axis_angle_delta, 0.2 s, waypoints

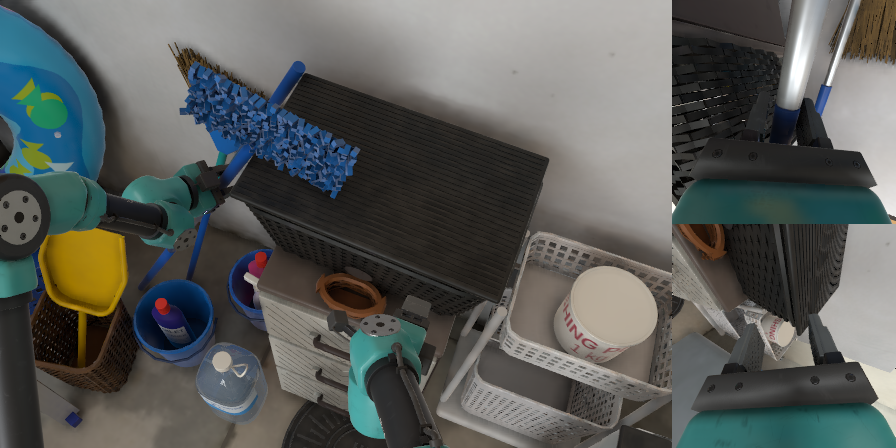R 548 -108 282, 81 10 -57, 57 7 82, 56. L 702 367 114, 83 -27 -48, 47 80 36, 35. Camera 182 -174 1227, 43 23 -87, 50 -87 1

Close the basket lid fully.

right position: 0.0 0.0 0.0
left position: 0.0 0.0 0.0; rotation: -0.01 -0.80 -0.60 0.1; gripper: 5.6
